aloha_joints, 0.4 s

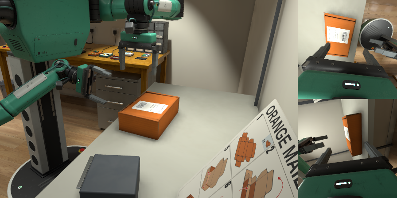R joints 6 21 -69 136 -52 -74 146, 402 -7 905, 96 20 -21, -21 -5 -98, 110. L joints 93 22 -88 101 93 -92 1, 541 19 1004, 0 0 -100, -98 -20 1, 110. Torso joints 615. Base. Camera 1009 -572 1213, -53 75 -39, 81 59 3
[1.624, 0.377, -1.535, 1.755, 1.632, -1.613, 0.013, 1.00, 0.107, 0.368, -1.202, 2.367, -0.908, -1.291, 2.552, 1.00, 0.615, 0.000, 0.000, 0.000]

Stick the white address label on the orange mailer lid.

done
